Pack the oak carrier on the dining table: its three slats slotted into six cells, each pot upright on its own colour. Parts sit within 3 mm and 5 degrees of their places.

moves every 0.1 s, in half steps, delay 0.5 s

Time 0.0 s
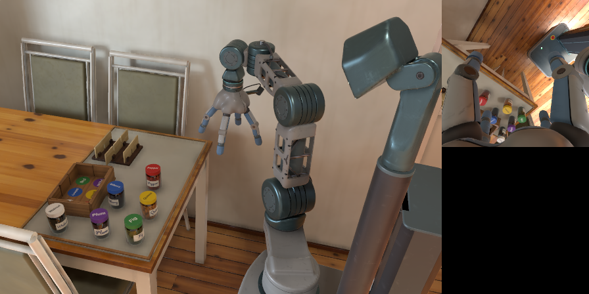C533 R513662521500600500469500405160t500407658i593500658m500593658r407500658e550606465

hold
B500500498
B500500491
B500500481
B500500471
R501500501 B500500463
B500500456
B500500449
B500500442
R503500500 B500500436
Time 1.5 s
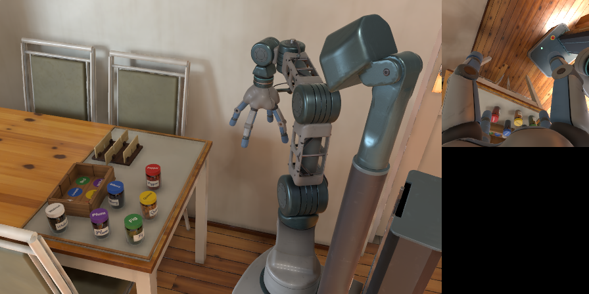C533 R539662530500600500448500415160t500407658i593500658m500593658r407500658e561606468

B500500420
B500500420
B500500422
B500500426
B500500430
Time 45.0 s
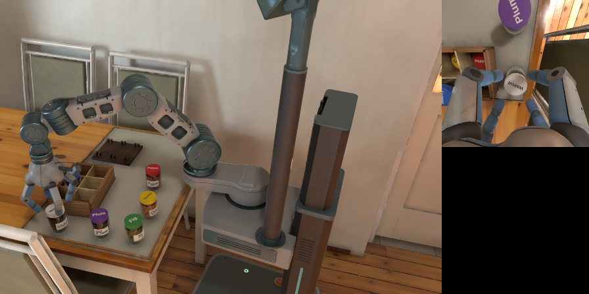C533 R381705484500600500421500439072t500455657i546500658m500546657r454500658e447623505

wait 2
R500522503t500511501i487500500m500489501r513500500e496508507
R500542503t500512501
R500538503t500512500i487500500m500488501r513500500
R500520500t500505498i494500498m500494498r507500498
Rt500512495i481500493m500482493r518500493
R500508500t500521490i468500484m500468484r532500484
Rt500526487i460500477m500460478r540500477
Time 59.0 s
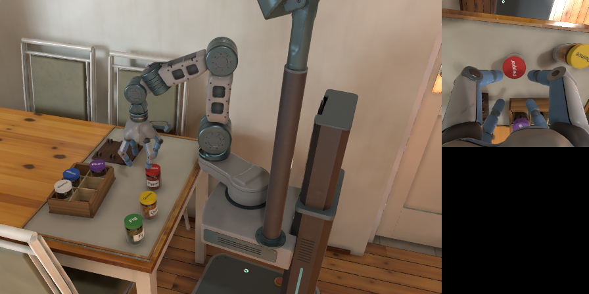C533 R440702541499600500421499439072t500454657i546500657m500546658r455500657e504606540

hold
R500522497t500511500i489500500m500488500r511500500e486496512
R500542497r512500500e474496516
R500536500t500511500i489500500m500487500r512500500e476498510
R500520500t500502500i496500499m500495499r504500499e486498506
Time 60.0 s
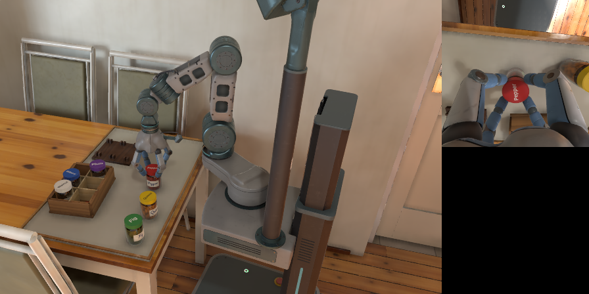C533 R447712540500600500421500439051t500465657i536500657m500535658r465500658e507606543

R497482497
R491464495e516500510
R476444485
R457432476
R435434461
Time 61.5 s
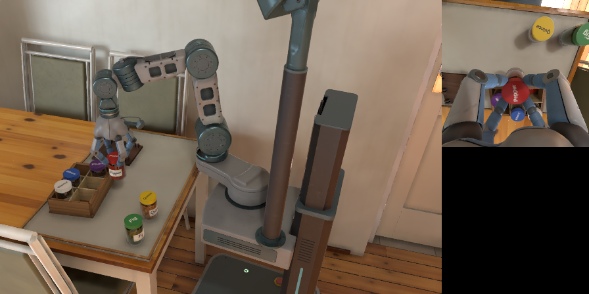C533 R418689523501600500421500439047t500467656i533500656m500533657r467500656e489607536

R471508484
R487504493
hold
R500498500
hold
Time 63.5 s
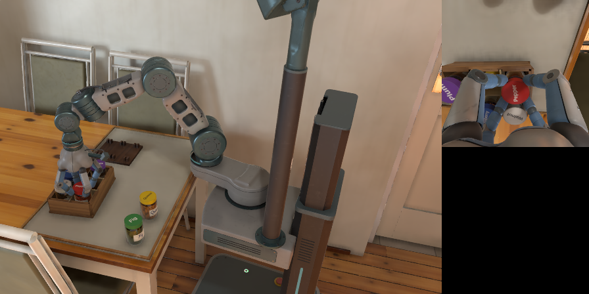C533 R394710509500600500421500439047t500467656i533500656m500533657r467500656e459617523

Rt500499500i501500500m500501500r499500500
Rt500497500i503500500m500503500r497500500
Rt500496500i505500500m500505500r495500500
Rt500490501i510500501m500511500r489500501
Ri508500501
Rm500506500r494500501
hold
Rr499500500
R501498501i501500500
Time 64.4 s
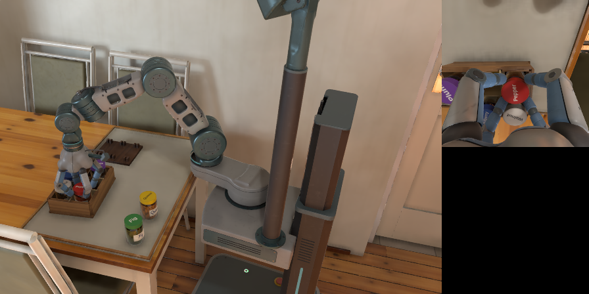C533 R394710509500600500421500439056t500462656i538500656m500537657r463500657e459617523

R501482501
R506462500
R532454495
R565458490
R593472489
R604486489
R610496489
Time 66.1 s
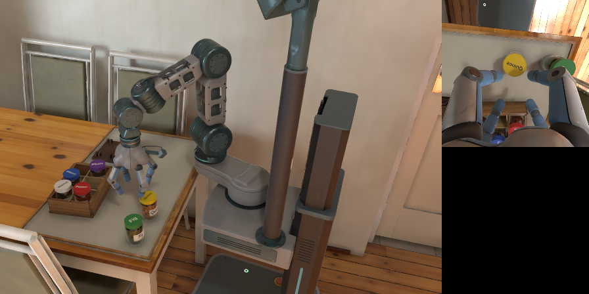C533 R441702503499600500421499439072t500454657i545500657m500545657r454500658e498606536

hold
R499520501t500511500i489500500m500489500r512500500
R499540501
R499536501t500511500i488500500m500489500r512500500
R500520500t500502500i496500499m500496499r505500499e486500500
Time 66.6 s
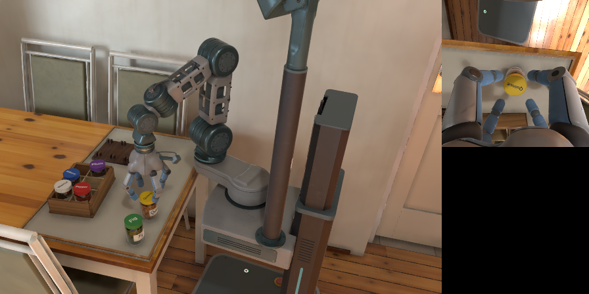C533 R449706502500600500421500439072t500454657i545500657m500545657r454500658e501606538

R500508500t500510496i484500494m500484494r517500493
Rt500520491i469500485m500470485r531500484
Rt500526488i461500479m500461479r539500478
hold
R500498500m500463480
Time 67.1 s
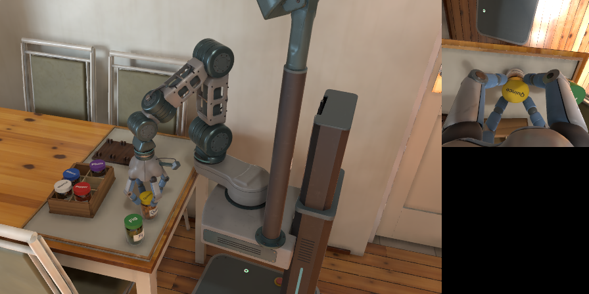C533 R449712502500600500421500439051t500465657i535500657m500535657r465500658e498606536

R500484500
R493466502
R478446509
R458436518
R441434527
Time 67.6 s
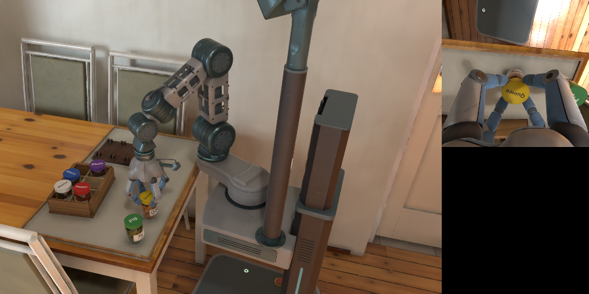C533 R449712502500600500421500439047t500467656i533500656m500533656r468500656e497606536

R426440531
R416450536
R412460537
R412466537
R409472538
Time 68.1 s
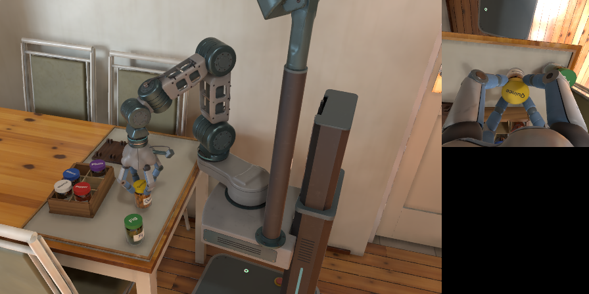C533 R443701505500600500421500439047t500467656i533500656m500533656r468500656e500606538

R409476538
R412482537
R422490533
R434498528
R454504519
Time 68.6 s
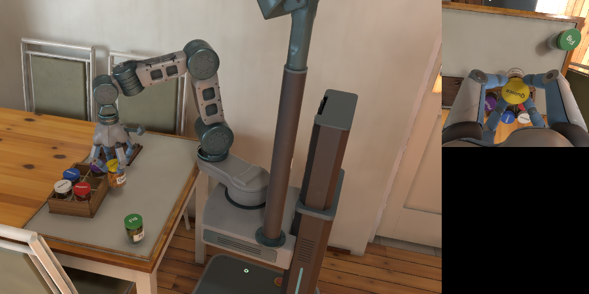C533 R420689515501600500421500439047t500467656i533500656m500533656r468500656e489607535

R472508509
R489506503
hold
R500498500
R500498500
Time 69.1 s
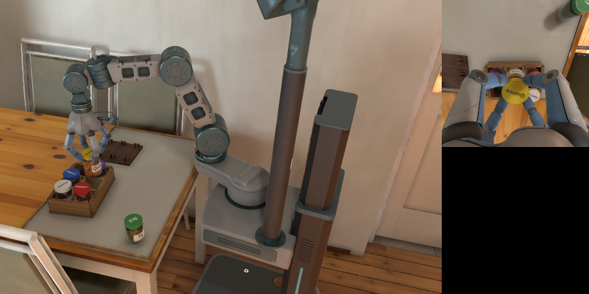C533 R399686524501600500421500439047t500467656i533500656m500533656r468500656e471612533

R500502500
R500520500
R500542500
R500564500
R500576500
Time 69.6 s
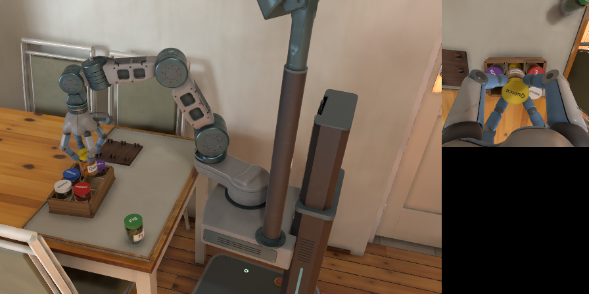C533 R396687525500600500421500439047t500467656i533500656m500533656r468500656e467613533

R501570499
R500554500
R500534500
R500520500
R501510499
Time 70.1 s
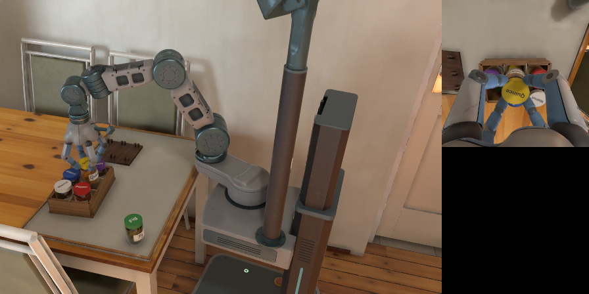C533 R396698525500600500421500439047t500467656i533500656m500533656r468500656e466614533

hold
R500500500
hold
hold
hold
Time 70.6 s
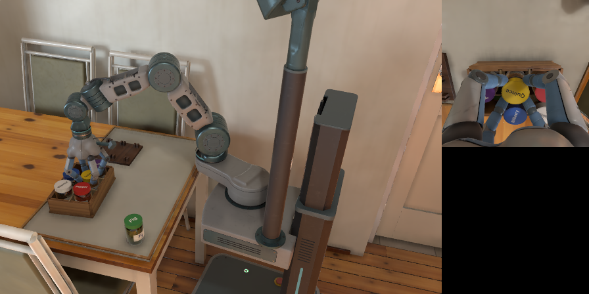C533 R396710525500600500421500439047t500467656i533500656m500533656r468500656e462617533

Rt500513495i480500492m500480492r520500492
Rt500499500i500500499m500499500r500500501
Rt500498500i502500500m500502500r498500500
Rt500496500i504500500m500504500r496500500
Rt500491500i509500500m500509500r490500499
Rt500489501i511500501m500510501r489500500
Rt500493501i507500501r492500501
hold
R500492500r499500500
R500476500
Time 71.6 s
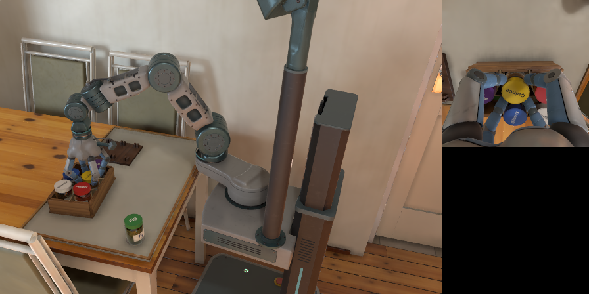C533 R396710525500600500421500439054t500463656i537500657m500536657r464500657e462617533

R510462490
R525458474
R543464455
R557476438
R565488429
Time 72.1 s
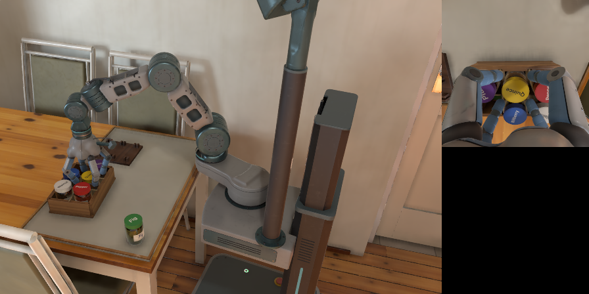C533 R396709525500600500421500439072t500454657i546500658m500545658r454500658e462617533

R568494426e545486490
R568498426
R569500428
R568502423
R568504426
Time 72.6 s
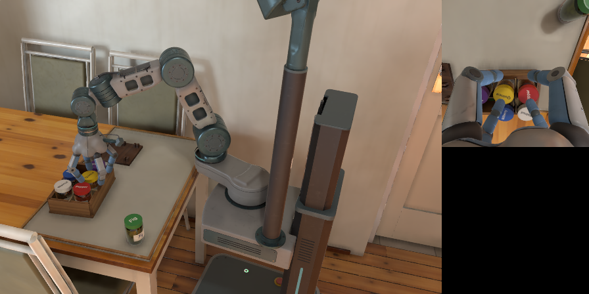C533 R404701516500600500421500439072t500454657i546500658m500545658r455500657e471612530

R566508428
R565510429
R558512436
R551514446
R537514458
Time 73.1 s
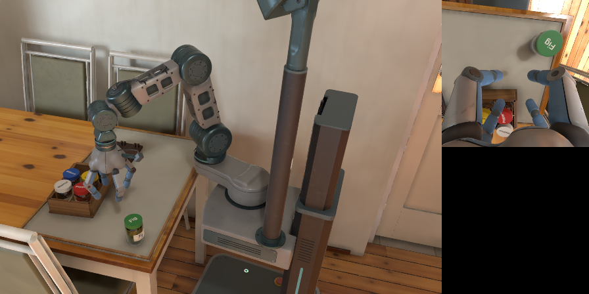C533 R425700494499600500421500439072t500454657i546500658m500545658r455500657e482608527

R525516474
R511514488
R504506496
hold
hold
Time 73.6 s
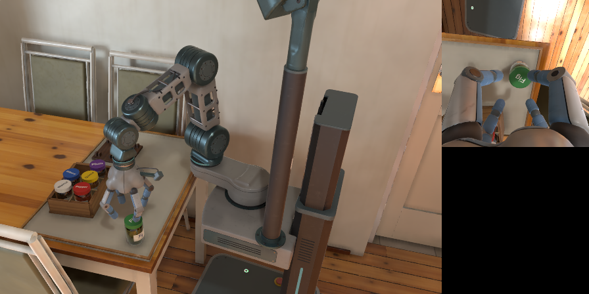C533 R440703477500600500421500439072t500454657i546500658m500545658r455500657e486607523

hold
R499522501t500512500i488500500m500488500r511500500
R497542503
R497536503t500512500i488500500m500488500r512500500
R500520503t500503499i495500498m500495498r504500499
Rt500510496i483500493m500483493r515500494
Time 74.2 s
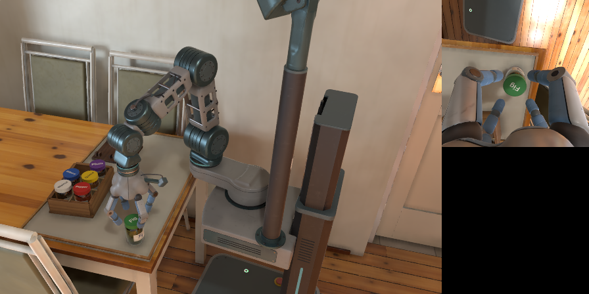C533 R443706474500600500421500439072t500454657i546500658m500545658r455500657e486607521

R500506500t500520491i469500485m500469485r530500486
Rt500526487i461500478m500461478r538500479
Rt500525488i462500479r537500480
R500500500m500462479
R499486501
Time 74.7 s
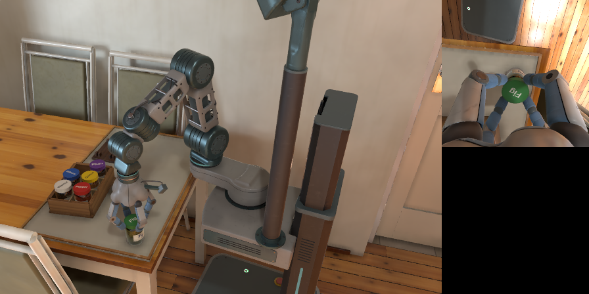C533 R442712475500600500421500439050t500466658i535500658m500535658r465500657e483608519

R494466506
R484446520
R468436536
R453438552
R445444564
R439454569
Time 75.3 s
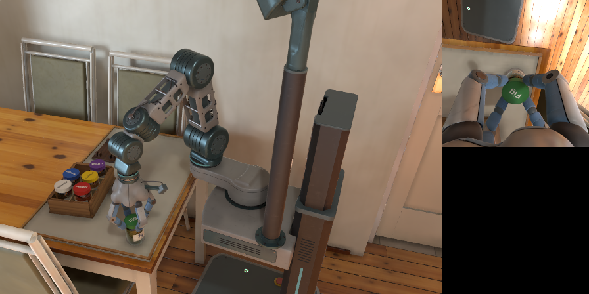C533 R442712475500600500421500439047t500467656i533500656m500533656r467500656e484608519

R437460572
R435468574
R435472574
R434474575
R434476575
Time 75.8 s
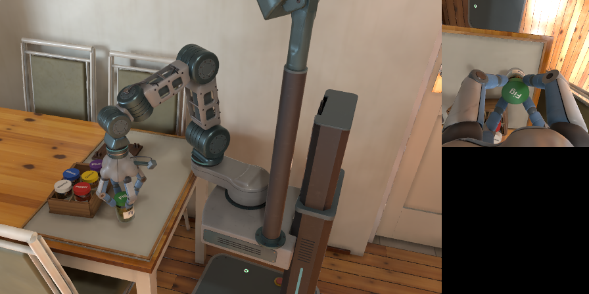C533 R433697486500600500421500439047t500467656i533500656m500533656r467500656e487607526

R433480577
R433484577
R433488577
R434490575
R434494575
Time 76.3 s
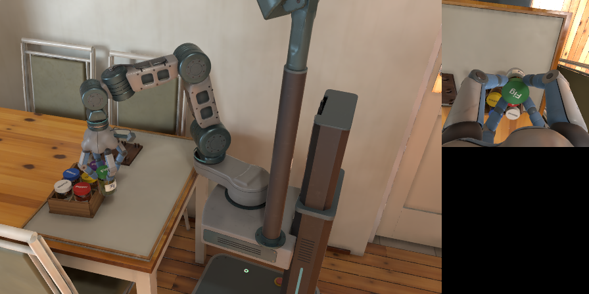C533 R415688506501600500421500439047t500467656i533500656m500533656r467500656e481608530

R434498572
R442504564
R453510552
R470514535
R482516519
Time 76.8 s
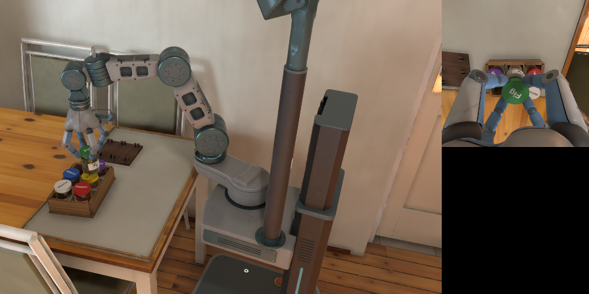C533 R397684527501600499421500439047t500467656i533500656m500533656r467500656e468613533

R492508509
hold
hold
hold
hold
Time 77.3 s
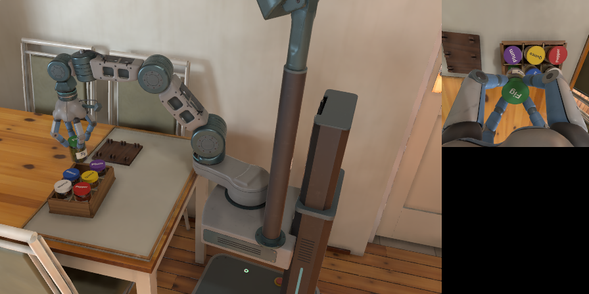C533 R383686542501600500421500439047t500467656i533500656m500533656r467500656e455621538

R501520499e502506507
R501544499
R501566501
R500576500
R500570500
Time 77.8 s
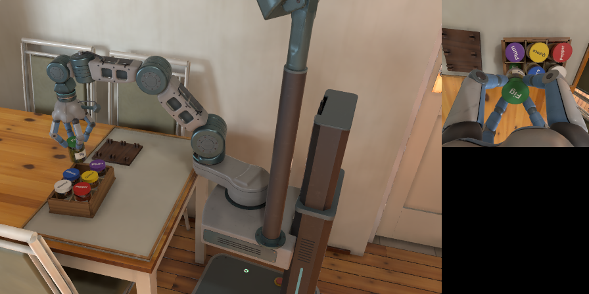C533 R382687544500600500421500439047t500467656i533500656m500533656r467500656e454622538

R500554500
R501536499
R503520500
R501508501
R500502500
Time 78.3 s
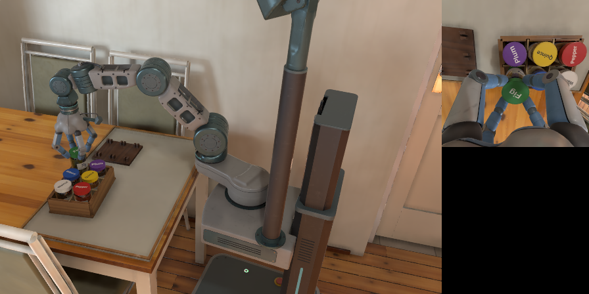C533 R382701543500600500421500439047t500467656i533500656m500533656r467500656e453624539

R500500500
hold
hold
hold
R500500500t500512496i480500492m500479492r520500492
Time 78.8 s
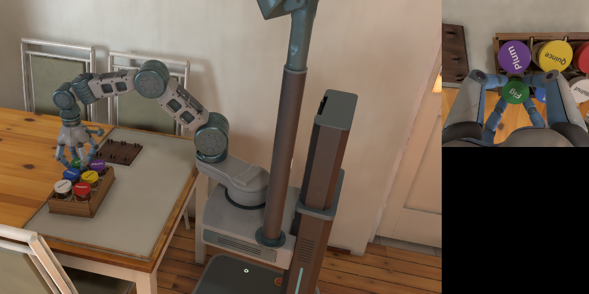C533 R382710543500600500421500439047t500467656i533500656m500533656r467500656e452626540

Rt500499500i499500500m500499500r500500499
Rt500498500i502500500m500502500r498500500
Rt500496500i504500500m500504500r496500500
Rt500491500i510500500m500510500r491500500
Rt500489500i510500500m500510500r490500500
Rt500493501r493500501
hold
R500490500
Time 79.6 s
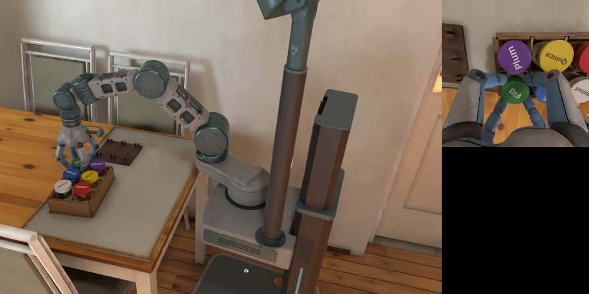C533 R382710543500600500421500439052t500465656i535500657m500535657r464500656e451626540

R500474500
R501454499
R498432496
R493418487i500500501m500500501
R487410476
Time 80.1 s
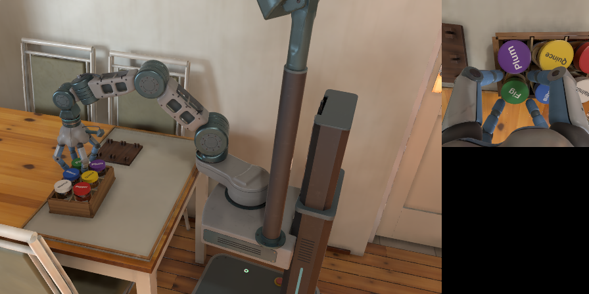C533 R382710543500600500421500439072t500454657i545500657m500545657r455500657e451626540

R481410468
R476414461
R475428457e465508456
R476442455e463510449
R481460459
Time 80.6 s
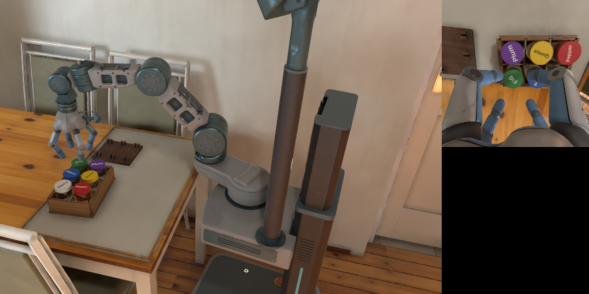C533 R381694542500600500421500439072t500454657i546500657m500546657r455500657e453623538

R485480472
R490492488
R496498493
hold
hold
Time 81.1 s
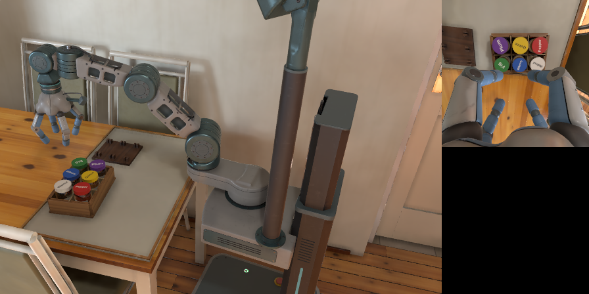C533 R375674531500600500421500439072t500454657i546500658m500546658r455500657e446624528

hold
hold
hold
hold
hold
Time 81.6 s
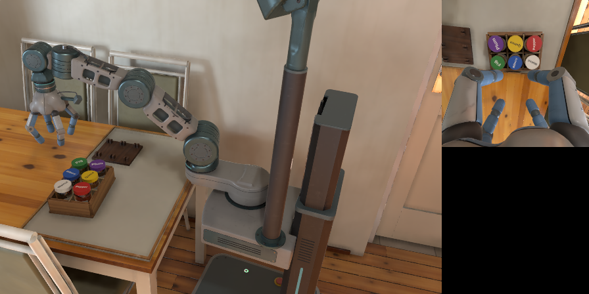C533 R373672528500600500421500439072t500454657i546500658m500546658r455500657e442627525

hold
hold
hold
hold
hold
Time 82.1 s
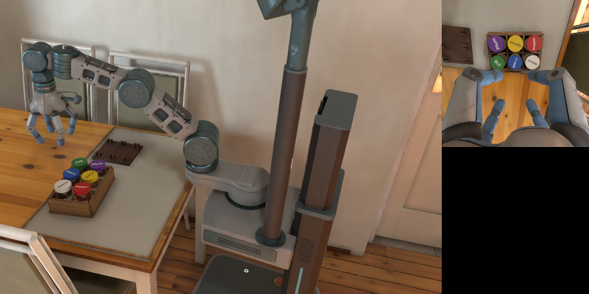C533 R373672528500600500421500439072t500454657i546500658m500546658r455500657e443627525

done
